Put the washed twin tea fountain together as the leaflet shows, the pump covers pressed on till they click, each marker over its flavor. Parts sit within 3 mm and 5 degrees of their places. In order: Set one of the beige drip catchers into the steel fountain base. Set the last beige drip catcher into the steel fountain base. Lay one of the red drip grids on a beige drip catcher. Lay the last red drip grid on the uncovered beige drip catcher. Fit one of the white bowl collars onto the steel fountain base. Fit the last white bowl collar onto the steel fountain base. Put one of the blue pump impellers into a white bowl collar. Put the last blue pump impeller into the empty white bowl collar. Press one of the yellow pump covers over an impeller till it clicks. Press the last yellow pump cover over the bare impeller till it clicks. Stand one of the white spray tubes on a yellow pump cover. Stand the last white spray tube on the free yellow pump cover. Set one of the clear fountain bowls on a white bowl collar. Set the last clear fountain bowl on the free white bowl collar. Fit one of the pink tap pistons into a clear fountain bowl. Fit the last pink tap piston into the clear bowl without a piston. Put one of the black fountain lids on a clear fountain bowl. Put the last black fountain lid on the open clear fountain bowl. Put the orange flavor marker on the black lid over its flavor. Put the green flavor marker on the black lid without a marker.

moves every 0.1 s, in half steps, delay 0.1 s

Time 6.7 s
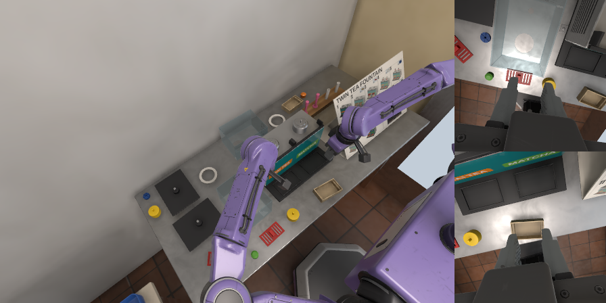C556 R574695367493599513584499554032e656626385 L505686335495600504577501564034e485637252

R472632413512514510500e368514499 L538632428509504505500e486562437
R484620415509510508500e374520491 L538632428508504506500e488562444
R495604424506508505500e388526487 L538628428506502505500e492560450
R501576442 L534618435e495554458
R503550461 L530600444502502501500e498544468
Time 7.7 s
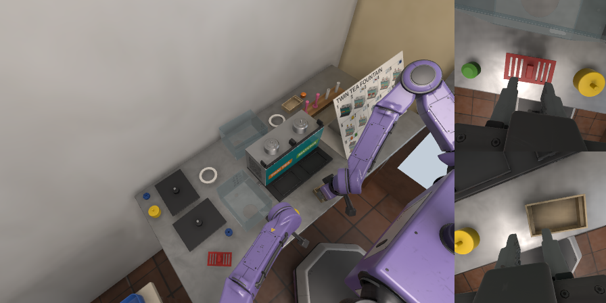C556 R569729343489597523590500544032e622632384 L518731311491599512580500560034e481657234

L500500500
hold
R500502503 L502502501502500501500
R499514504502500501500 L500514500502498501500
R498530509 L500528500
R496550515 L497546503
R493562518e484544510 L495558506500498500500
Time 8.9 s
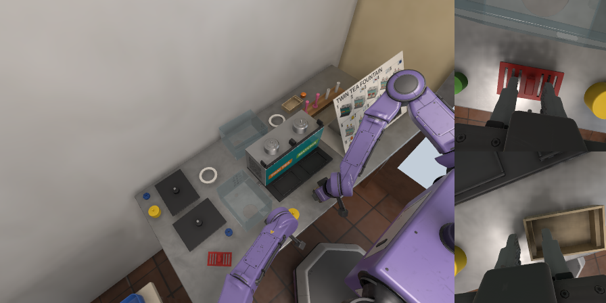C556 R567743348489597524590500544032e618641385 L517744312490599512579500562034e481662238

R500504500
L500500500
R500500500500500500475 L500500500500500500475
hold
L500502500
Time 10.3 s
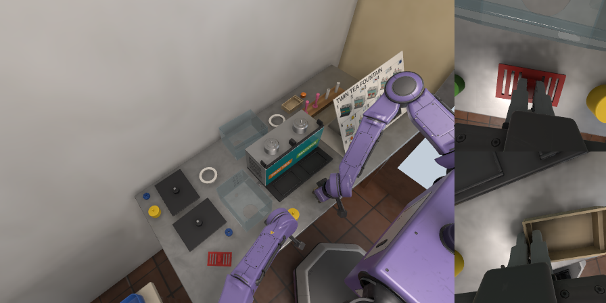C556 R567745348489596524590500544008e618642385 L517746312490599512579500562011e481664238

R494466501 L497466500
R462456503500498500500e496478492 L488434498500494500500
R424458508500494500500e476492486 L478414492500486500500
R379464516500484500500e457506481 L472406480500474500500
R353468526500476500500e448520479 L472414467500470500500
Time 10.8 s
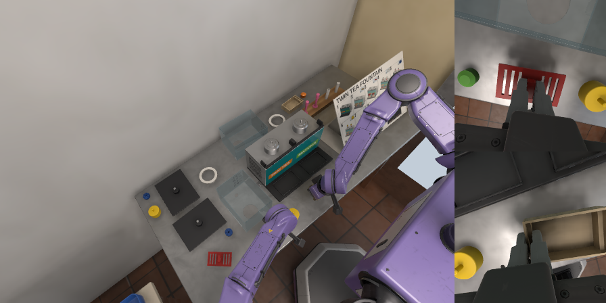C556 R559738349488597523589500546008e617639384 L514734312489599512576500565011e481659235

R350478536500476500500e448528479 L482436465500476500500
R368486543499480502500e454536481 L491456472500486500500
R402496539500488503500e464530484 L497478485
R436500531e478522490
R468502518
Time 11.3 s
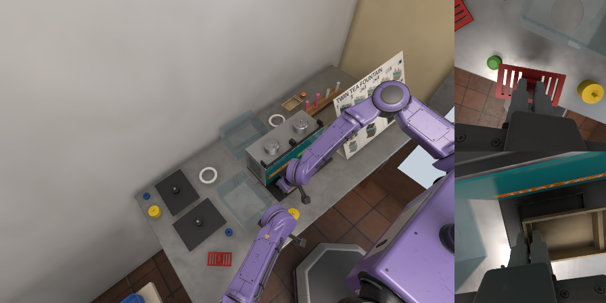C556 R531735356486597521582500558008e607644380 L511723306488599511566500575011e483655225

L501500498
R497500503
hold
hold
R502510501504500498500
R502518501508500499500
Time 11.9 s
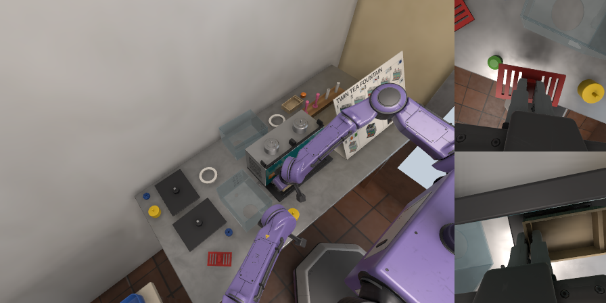C556 R528735358485596521581500558008e605646379 L511723306488599511566500575011e483655225

R502526501513500497500
R502526501514500498500
R500522503
R500514500
R501508496
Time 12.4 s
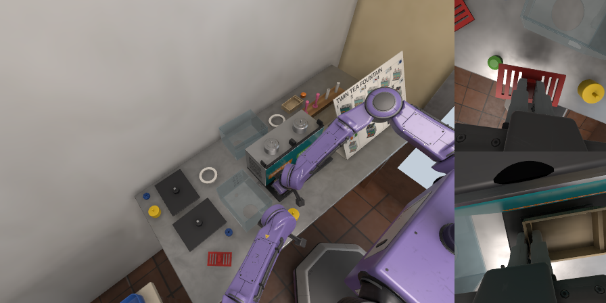C556 R528740358486595529581495558008e601647376 L511723306488599511566500575011e483655225

R499504492
R501504493492498501500
R498506499484500500500e521518519
R500506503483500502500
R500506503
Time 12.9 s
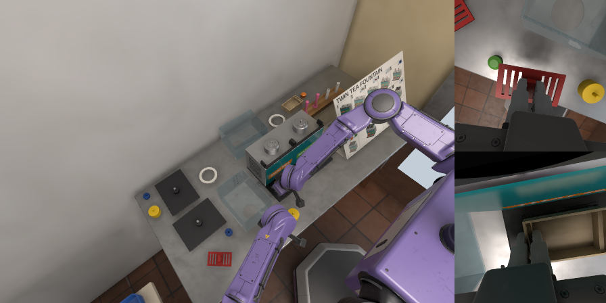C556 R528741357485596525581497558008e602648377 L511723306488599511566500575011e483655225

R500504503
hold
hold
hold
R502500501500500500510
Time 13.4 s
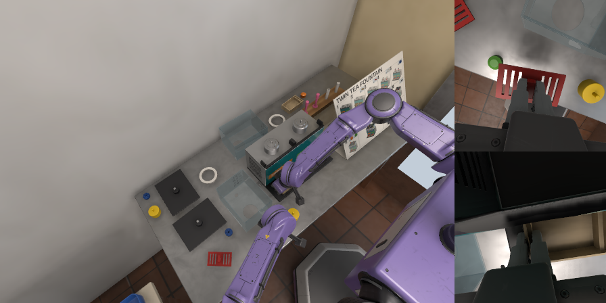C556 R528742358485596521581500558008e604650379 L511723306488599511566500575011e483655225

R500500500500500500507
R500500500
hold
R500498500500500500507
R503482497
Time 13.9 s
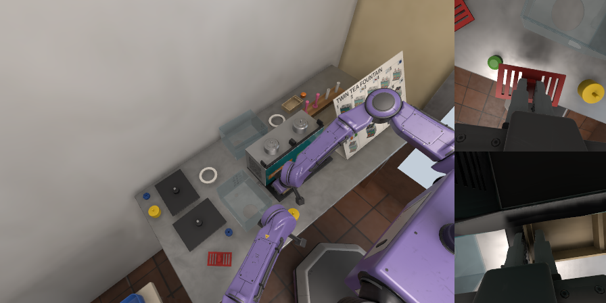C556 R528742358485596521581500558015e604650379 L511723306488599511566500575011e483655225

R508464493
R526442493498500499500e527460511
R548428495497500497540e548450520
R577414500494498495540e573444531
R601404505491496492528e602436536
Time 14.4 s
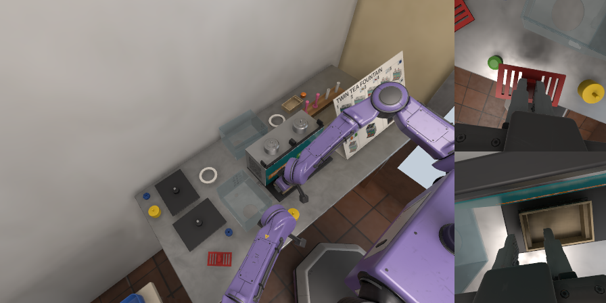C556 R532734357485597521581500558052e608644380 L511723306488599511566500575011e483655225

R620398507484494487500e620442535
R629398506480492484500e634450531
R630398504477492481500e635462521
R628402503477492481500e632470511
R617412502483494483500e620476501
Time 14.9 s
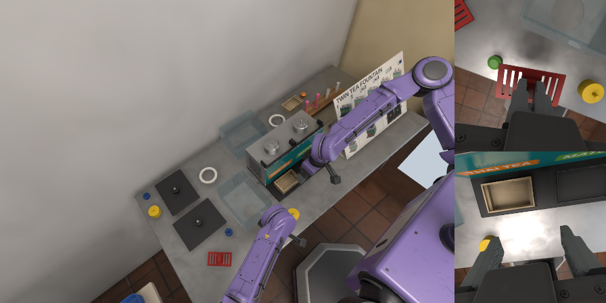C556 R557712358492599509578500562080e633632387 L511723306488599511566500575011e483655225

R602424500489496488500e605484494
R575446499493498492500e577488490
R550462499497498495500e552492493
R526482500
R510492500
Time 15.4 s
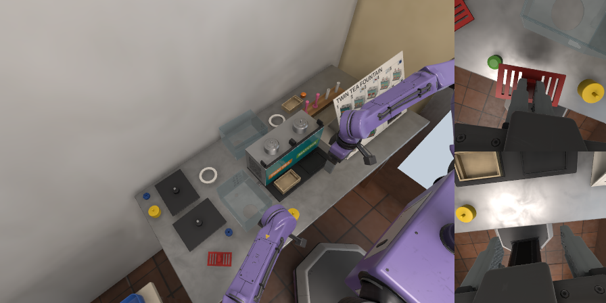C556 R577697358499600501577501564080e655629387 L511723306488599511566500575011e483655225

hold
hold
hold
R500492500e500492500 L500492500e500496500
R500478500e500478500 L500476500e500480500
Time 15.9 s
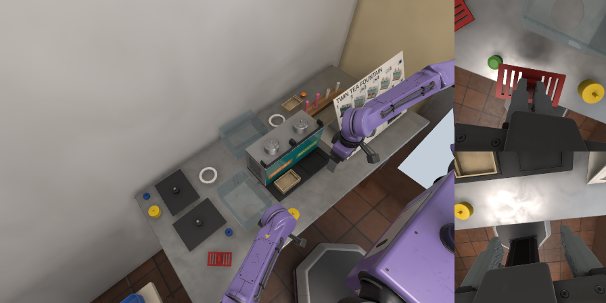C556 R578696358500600500576500565080e656628387 L511723306488599511566500575011e483655225

R500458500e501460498 L500458500e500462500
R501444498e503448497 L500442500e500450500
R501438498e503444497 L500438500e501446498
R500444500e501446498 L500442500e500448500
R500446500e500448500 L500448500e500448500
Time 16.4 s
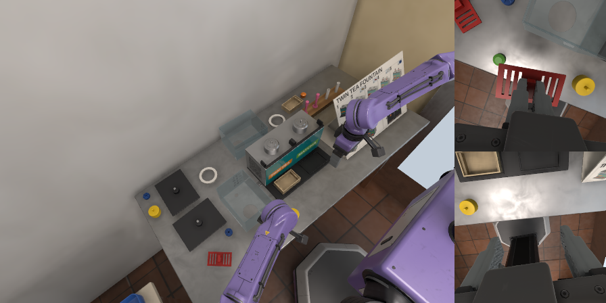C556 R578685358500600500576500565080e657620386 L511712306488599511566500575011e483647225

R499448502e500450500 L500450500e500448500
R500452500e500452500 L500454500e499452502
R500454500e500454500 L503454500e499454502
R500456500e500454500 L502456501e499456502
R500462500e499458502 L500460500e499456502
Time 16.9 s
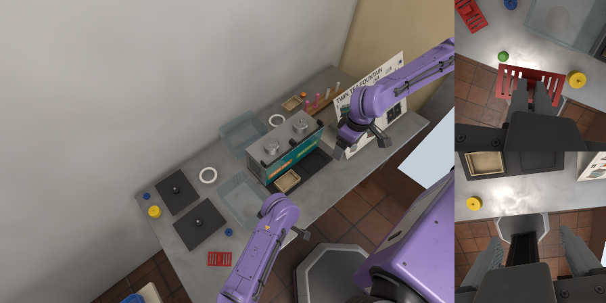C556 R578674358500600500576500565080e657609386 L511702306488599511566500575011e483636225

R500474500e499468504 L500474500e499466502
Re499482504
hold
hold
hold
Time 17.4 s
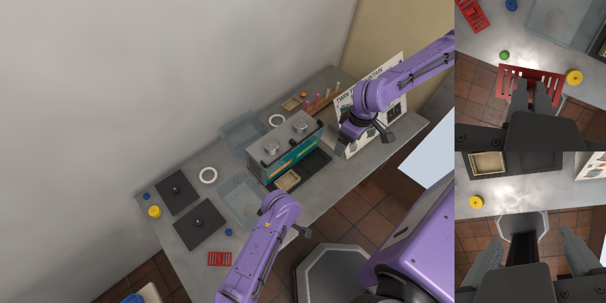C556 R578670358500600500576500565080e656603387 L511698306488599511566500575011e483630225

hold
B501500500
B509500498
B523500494
B539500489
B551499485
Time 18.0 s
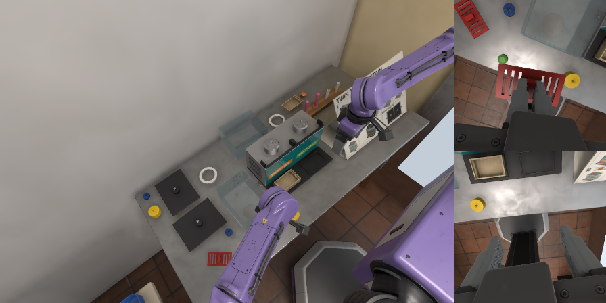C556 R576669362499600501577500564080e654603389 L509697310488599511567500574011e480630229

B559499483
B562499483
B560499484
B553499485
B543499489
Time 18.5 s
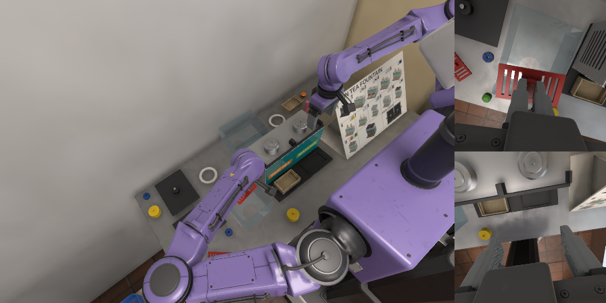C556 R562670389500600500581500559080e643603409 L492698341489599511571500570011e460630259

B529500493
hold
hold
hold
hold
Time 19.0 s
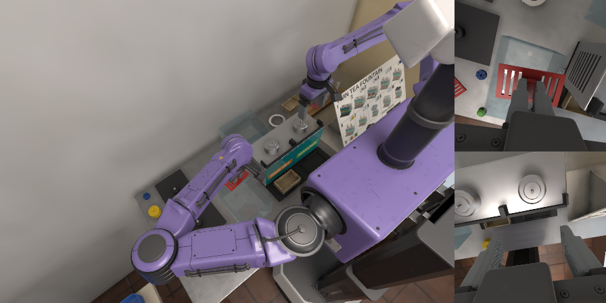C556 R558670397500600500582500558080e638603418 L487698350489599511572500569011e451630272

hold
hold
hold
hold
hold
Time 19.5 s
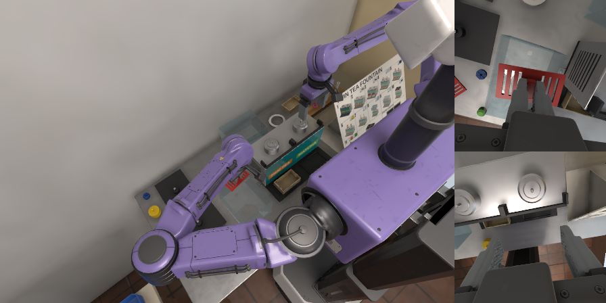C556 R558670397500600500582500558080e639603418 L487698350489599512572500569011e452630272

R504508512500500500460
R507522533500500500460
R513542567502500501460
R519558594503500502485
R522568618507500504500e541562511
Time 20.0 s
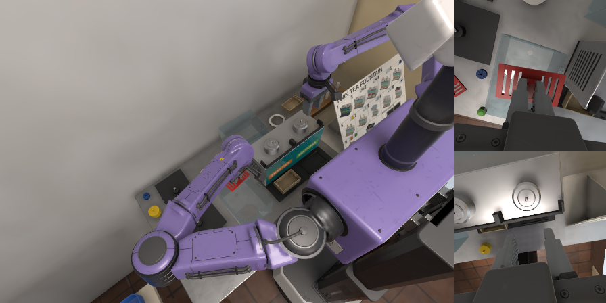C556 R560675404500600501582500558032e641606419 L487698350489599512572500569011e452630272

R517572632510498507500
R510572639513498509500
R501570643515498510500
R491568643513498509500e495542511
R483568640510498507500e474542517
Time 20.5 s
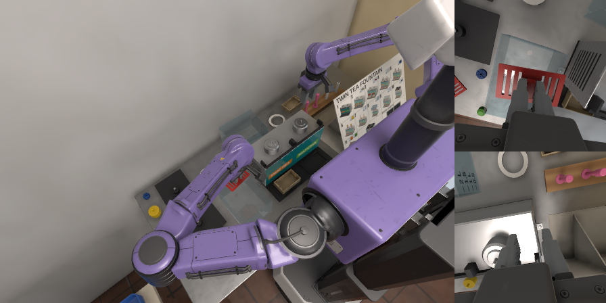C556 R562690433494600508581500559032e647617421 L487698350489599512572500569011e452630272

R475576635507498504500
R467584627505498503500
R463600610505498503500
R463612588e424554516
R469616556e436560513
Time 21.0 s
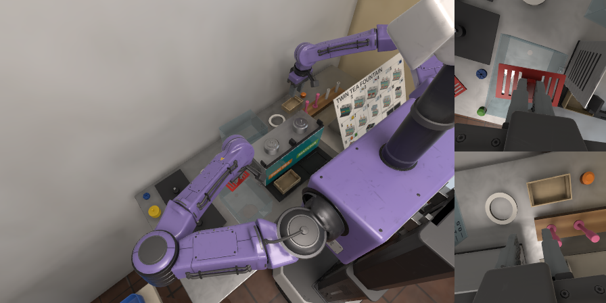C556 R556709460492599511580500560032e637626425 L487698350489599512572500569011e452629272

R479608534e449556504
R486582517503500502500e468544500
R492554509e478528500
R493528503
hold
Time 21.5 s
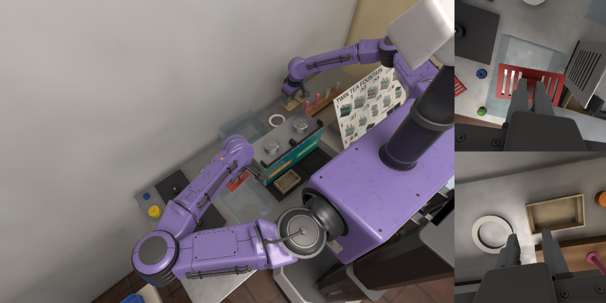C556 R553728467491599512580500560032e626637426 L487698350489599512572500569011e452630272

hold
hold
R499514502
R499532504499498502500
R497554508
R496566509
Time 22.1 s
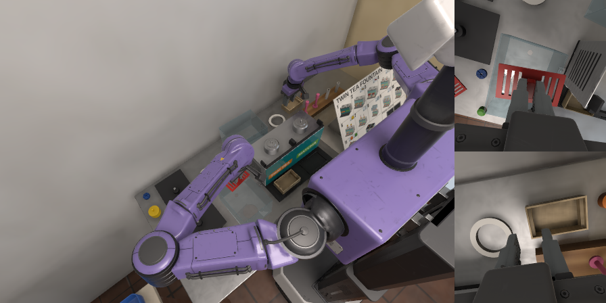C556 R552731467491599513580500560032e624639426 L487698350489599512572500569011e452630272

R493564510
R494554508
R495538504
R499524502
R499512502
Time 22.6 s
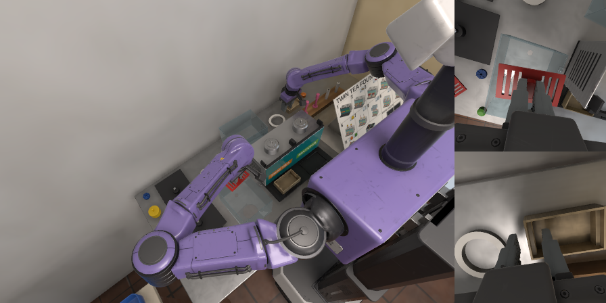C556 R551744469490599512580501561032e618646425 L487698350489599512572500569011e452630272

hold
hold
R500500500502500501475
hold
hold
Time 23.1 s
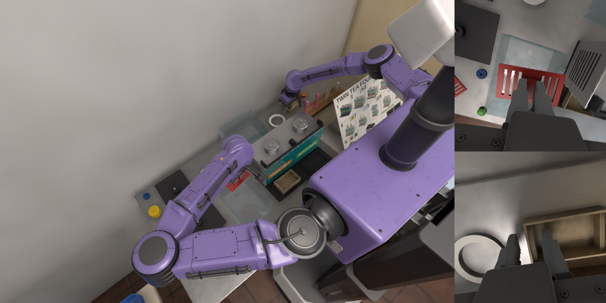C556 R551745469490599512580501561032e617647425 L487698350489599512572500569011e452630272

hold
hold
R500500500500500500497
hold
hold
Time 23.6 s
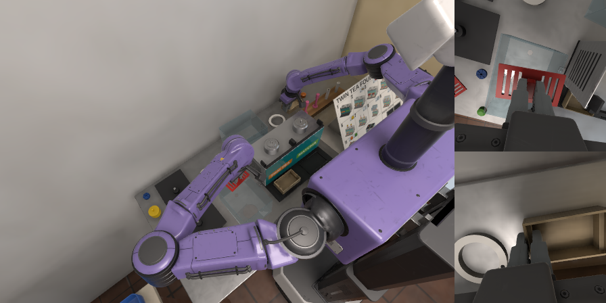C556 R551745469490599513580500561008e617647425 L487698350489599512572500569011e452630272

R500482500e511498502
R500460500
R499422497
R497388491
R493362478e538430508
R487352465e537428503
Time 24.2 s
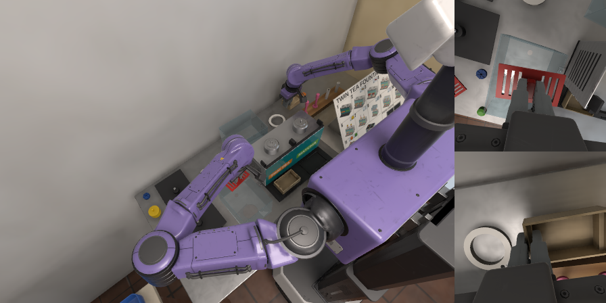C556 R551737469490599513580500561008e622641426 L487698350489599512572500569011e452630272

R482352452e534432499
R478354439e524432497
R476362424
R478368411
R480380397
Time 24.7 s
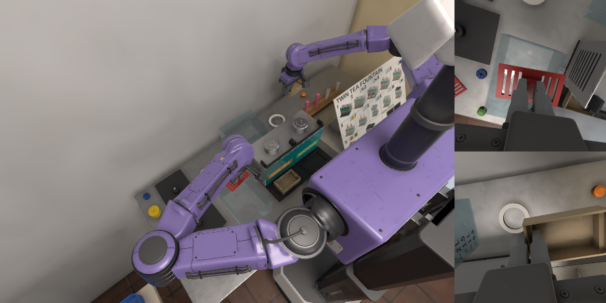C556 R547703458489599513580501561008e630625426 L487698350489599512572500569011e452630272

R482390387e509442487
R487404373499502497500e503444485
R492418365e501446484
R502436354e499446483
R512456349498502499500e499452483
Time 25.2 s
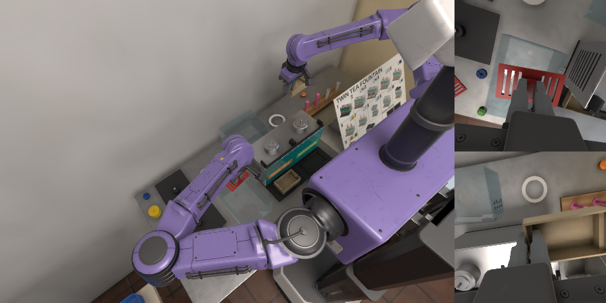C556 R543679433490599514580500560008e632612422 L487698350489599512572500569011e452630272

R526482346e501460484
R536508349e494470487
R547540358e491482492
R551568370498502499500e481494499
R554598391e470514509
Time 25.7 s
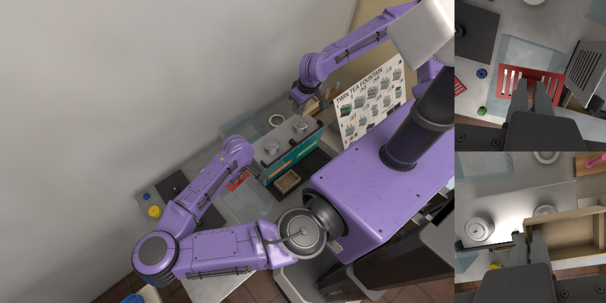C556 R549676401490599514581500559008e632603419 L487698350489599512572500569011e452630272

R550620411e457532517
R543636435e447554522
R533644455498500499500e439570522
R522650471e439586522
R513650485e443598517
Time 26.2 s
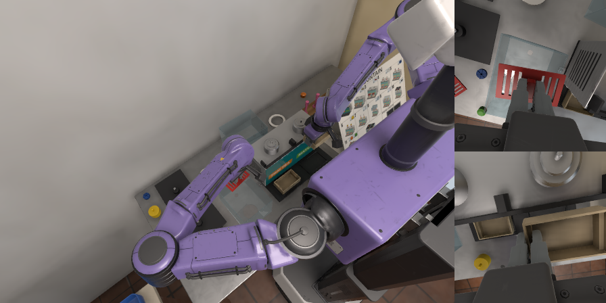C556 R559702382491599513581500558008e622611423 L487698350489599512572500569011e452630272

R507640493
R504620498
R502590501
R499558502
R499528502
